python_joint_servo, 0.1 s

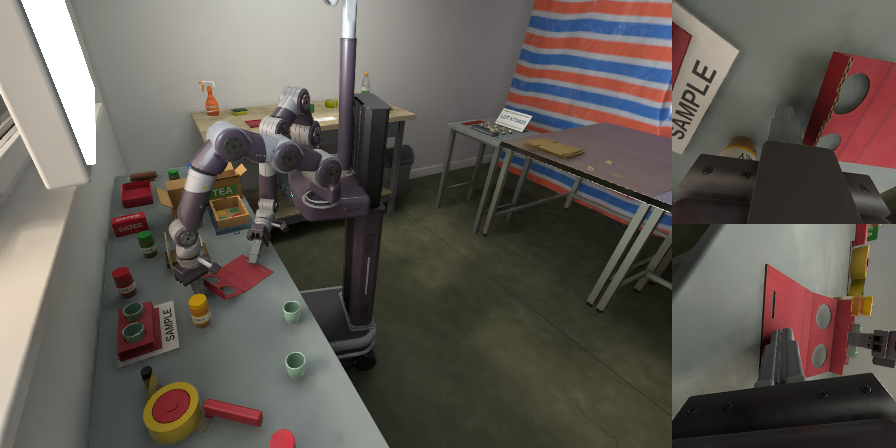R joints -52 28 77 66 -19 -50 93, 307 220 21, 30 79 -53, 19 50 85, 0. L joints 23 60 -5 98 1 27 -72, 469 364 30, 0 -1 -100, -74 -67 0, 0. Torso joints 694. Base. Camera 237 1204 775, -18 -83 -53, -98 20 2
right.servo_j([-0.914, 0.483, 1.350, 1.161, -0.326, -0.869, 1.621])
right.gripper.move(0.000)
left.servo_j([0.407, 1.052, -0.094, 1.707, 0.019, 0.475, -1.263])
left.gripper.move(0.000)
torso.move(0.694)
base.move(0.000, 0.000, 0.000)

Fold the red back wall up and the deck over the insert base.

right.servo_j([-0.907, 0.514, 1.353, 1.142, -0.341, -0.891, 1.623])
right.gripper.move(0.005)
left.servo_j([0.396, 1.036, -0.075, 1.751, 0.002, 0.427, -1.228])
